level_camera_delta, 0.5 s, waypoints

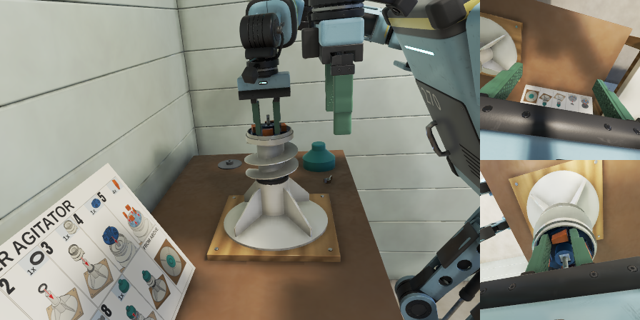R 42 229 788, 1 100 -1, -99 1 14, 31. L 122 127 485, 0 100 0, -14 0 -99, 110. Base. Camera 507, -3 36 93, 100 9 0

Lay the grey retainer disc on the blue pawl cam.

R502461525503492499500 L500500500 B500500500
